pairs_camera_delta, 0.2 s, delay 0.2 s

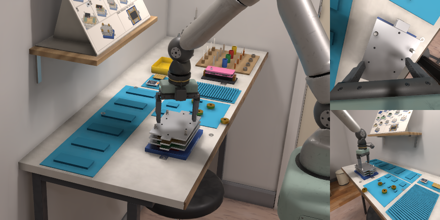R 35 24 1705, -5 90 43, 98 -3 18, 102. Camera 839, 5 -90 -43

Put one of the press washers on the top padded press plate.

position x=+5 y=-11 z=-3 rotation rx=+0.1 ry=-1.8 rz=-0.9 grip=-40
